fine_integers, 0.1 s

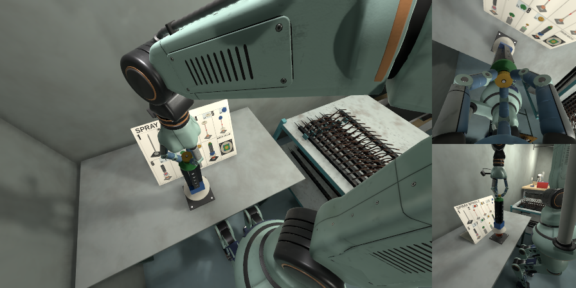R 272 167 350, 1 0 -100, -7 -100 0, 27, tips 0 -21 146, 18 11 146, -19 11 146. Base. Camera 42 181 728, 51 -23 -83, -41 -91 0
27179,16723,35048,31373,-1100,99,2655,0,-2144,14628,1795,1063,14559,-1864,1074,14617,0,0,0

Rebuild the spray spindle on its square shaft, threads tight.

27050,16678,35048,30313,-8412,140,1169,0,-1334,14254,764,651,14090,-848,317,14134,-15,24,0
